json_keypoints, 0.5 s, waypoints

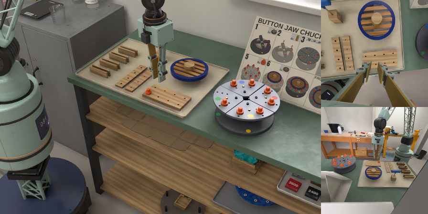R 655 44 120, 2 0 -100, 70 -71 2, 26. Base. Camera 778 -1314 1025, -7 78 -62, 100 6 -4
{"arm": {"points": [652.8, 44.4, 239.9, 638.9, 60.8, 119.5, 671.6, 27.9, 120.2]}, "base": [0.0, 0.0, 0.000]}

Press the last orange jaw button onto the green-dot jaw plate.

{"arm": {"points": [609.9, 49.7, 182.1, 593.0, 66.0, 62.2, 625.4, 32.8, 62.1]}, "base": [0.1, -0.1, 0.000]}
